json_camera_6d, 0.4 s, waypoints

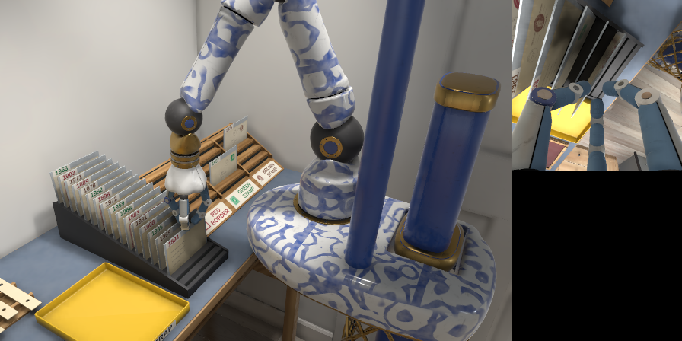R -155 113 970, -5 87 48, 87 28 -41, 18, tips 0 -17 146, 14 9 146, -14 9 146. Base. Camera 704, 3 -88 -47
{"arm": {"position": [-0.155, 0.113, 0.970], "rotation": [0.495, -0.397, 0.773, 0.867, 0.277, -0.413], "gripper": 0.018, "thumb": [0.000, -0.017, 0.146], "index": [0.014, 0.009, 0.146], "middle": [-0.014, 0.009, 0.146]}, "base": [0.000, 0.000, 0.000]}

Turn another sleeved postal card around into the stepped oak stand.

{"arm": {"position": [-0.155, 0.123, 0.973], "rotation": [0.494, -0.401, 0.771, 0.865, 0.313, -0.391], "gripper": 0.018, "thumb": [0.000, -0.016, 0.146], "index": [0.014, 0.008, 0.146], "middle": [-0.014, 0.008, 0.146]}, "base": [0.000, 0.000, 0.000]}
